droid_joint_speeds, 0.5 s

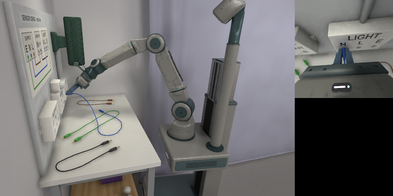R joints 31 21 13 98 47 22 -66, 694 -146 149, 75 11 -65, 14 -99 0, 11. Torso joints 360. Base. Camera 413 929 507, -15 -93 -35, -99 15 3

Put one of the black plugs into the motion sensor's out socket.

[-0.16, -0.08, -0.16, 0.03, -0.17, 0.01, 0.28, 0.77, 0.000, 0.000, 0.000, -0.002]
